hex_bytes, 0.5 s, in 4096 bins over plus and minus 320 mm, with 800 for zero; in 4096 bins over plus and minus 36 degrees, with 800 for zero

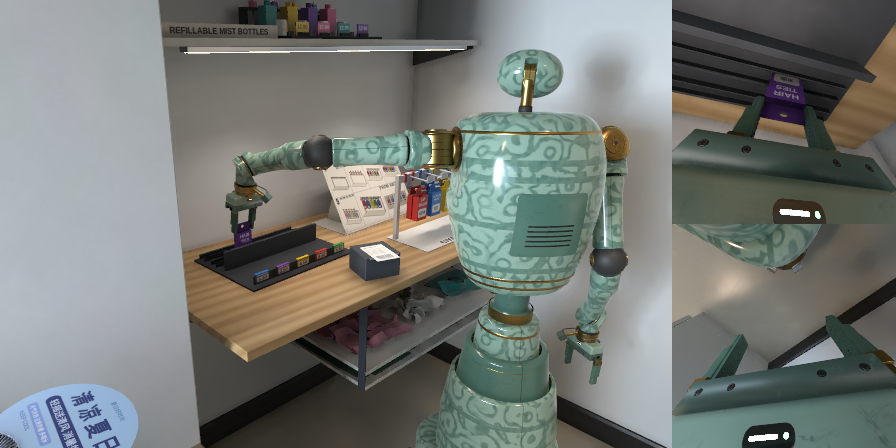R 821 1032 1503, 0 100 0, -27 0 96, 110. L -294 570 1596, -13 98 12, -69 0 -72, 54. Base. Camera 1500, 0 33 94, 100 -1 0

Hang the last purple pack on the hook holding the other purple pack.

8008008008008008000007E37C16D0800800800982800800800
